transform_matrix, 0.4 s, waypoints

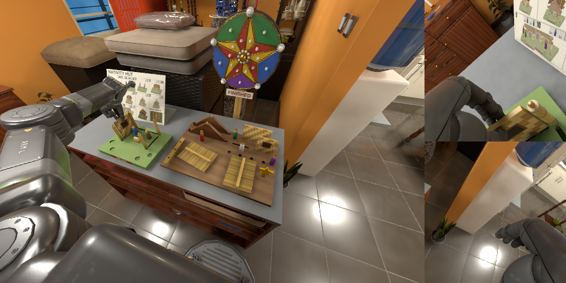R 382 -396 462, 0 0 -100, 98 -17 0, 96, tips 15 -12 123, 21 106 124, 4 106 125, -13 107 122, -28 104 102. L 478 701 137, -1 -1 -100, -5 -100 1, 3, tips 15 -36 125, 23 -55 125, 7 -54 125, -10 -43 56, -22 -41 51. Base. Head 20 46. Camera 73 29 608, 64 24 -73, 34 -94 0
right matrix: 0.174 0.985 0.003 0.382 0.985 -0.174 -0.002 -0.396 -0.001 0.003 -1.000 0.462; gripper: 0.096; thumb: 0.015 -0.012 0.123; index: 0.021 0.106 0.124; middle: 0.004 0.106 0.125; ring: -0.013 0.107 0.122; little: -0.028 0.104 0.102
left matrix: 0.999 -0.049 -0.015 0.478 -0.050 -0.999 -0.013 0.701 -0.014 0.014 -1.000 0.137; gripper: 0.003; thumb: 0.015 -0.036 0.125; index: 0.023 -0.055 0.125; middle: 0.007 -0.054 0.125; ring: -0.010 -0.043 0.056; little: -0.022 -0.041 0.051
base: 0.000 0.000 0.000
head: 0.349 0.804

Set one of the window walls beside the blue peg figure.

right matrix: 0.174 0.985 0.003 0.382 0.985 -0.174 0.000 -0.396 0.000 0.003 -1.000 0.462
left matrix: 0.998 -0.063 0.020 0.473 -0.063 -0.998 -0.010 0.701 0.021 0.009 -1.000 0.137; gripper: 0.000; thumb: 0.015 -0.051 0.120; index: 0.022 -0.048 0.122; middle: 0.006 -0.045 0.121; ring: -0.011 -0.042 0.056; little: -0.021 -0.041 0.052
head: 0.348 0.803
